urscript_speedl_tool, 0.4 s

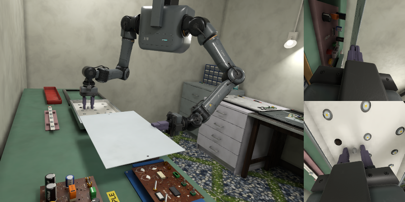R -346 367 1162, 0 100 0, 88 0 47, 34. L 46 312 807, -88 0 -47, 0 -100 0, 1. Base. Camera 414, 3 24 97, 99 -11 0

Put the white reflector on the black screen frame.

speedl(in_tool([0.000, 0.000, 0.001, 0.00, 0.00, 0.00]), a=5) # right
rq_move(249) # right
speedl(in_tool([0.000, 0.000, 0.000, 0.00, 0.00, 0.00]), a=5) # left
rq_move(255) # left
set_base([0.000, 0.000, 0.000])
